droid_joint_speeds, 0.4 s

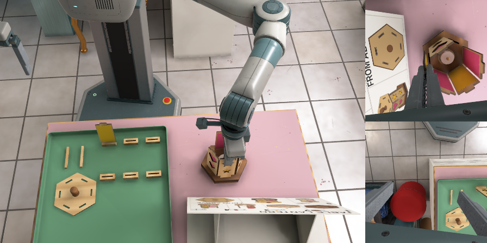R joints 116 39 -89 115 -65 97 -103, 494 -167 1149, 0 0 -100, 0 100 0, 128. L joints 100 60 -99 81 -85 90 -58, 643 508 983, 0 0 -100, -98 -20 0, 3. Torso joints 688. Base. Camera 1227 446 2055, -55 -7 -83, -11 99 -1

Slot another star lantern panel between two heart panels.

[0.00, 0.00, 0.00, 0.00, 0.00, 0.00, 0.00, 0.00, -0.01, 0.03, 0.00, 0.04, -0.01, -0.01, 0.00, 1.00, 0.000, 0.000, 0.000, 0.000]
